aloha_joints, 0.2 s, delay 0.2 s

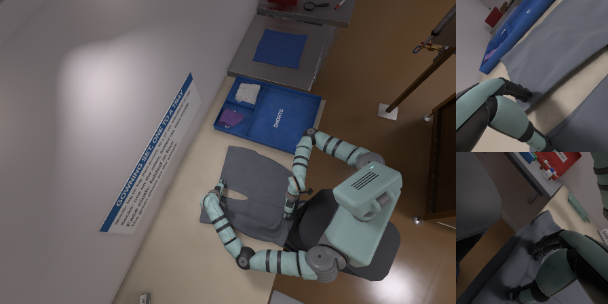R joints 77 29 -68 125 91 -74 25, 284 83 14, 0 0 -100, -23 97 0, 56, tips 13 5 104, 18 73 105, 4 73 105. L joints 69 48 -42 67 118 -82 -23, 633 195 12, 1 -1 -100, -36 93 -2, 81, tips 12 11 103, 18 -89 104, 3 -90 105. Torso joints 183. Base. Camera 355 331 1213, 29 -27 -92, -82 -57 -10
[1.202, 0.840, -0.728, 1.170, 2.053, -1.426, -0.405, 1.00, 0.012, 0.011, 0.103, 0.018, -0.089, 0.104, 0.003, -0.090, 0.105, 1.343, 0.513, -1.192, 2.176, 1.589, -1.292, 0.432, 0.69, 0.013, 0.005, 0.104, 0.018, 0.073, 0.105, 0.004, 0.073, 0.105, 0.183, 0.000, 0.000, 0.000]

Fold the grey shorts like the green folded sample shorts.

[1.203, 0.833, -0.733, 1.157, 2.050, -1.429, -0.409, 0.98, 0.013, 0.004, 0.104, 0.018, -0.085, 0.105, 0.003, -0.084, 0.105, 1.339, 0.515, -1.193, 2.171, 1.589, -1.290, 0.422, 0.61, 0.013, 0.010, 0.104, 0.018, 0.068, 0.105, 0.004, 0.068, 0.105, 0.183, 0.000, 0.000, 0.000]
